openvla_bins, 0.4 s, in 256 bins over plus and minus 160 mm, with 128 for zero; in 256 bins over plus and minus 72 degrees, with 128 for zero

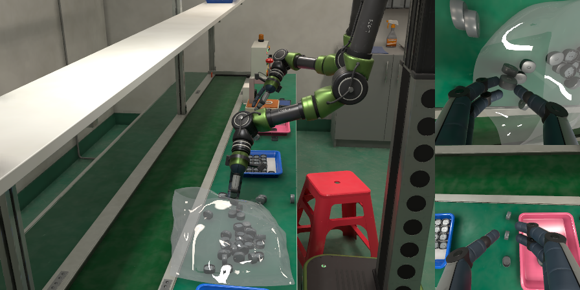R 173 -168 2099, -51 80 32, 2 -36 93, 26, tips 0 -22 145, 12 21 147, -12 21 147. L 49 167 1521, -15 96 21, -8 20 -98, 20, tips 0 19 144, 12 -21 146, -12 -14 144. Base. Camera 749, -2 -93 -36

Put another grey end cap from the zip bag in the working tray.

128 128 128 128 128 128 54 128 128 128 128 128 128 128 128 128 128 116 124 128 128 128 36 128 131 129 128 126 129 128 126 129 128 128 128
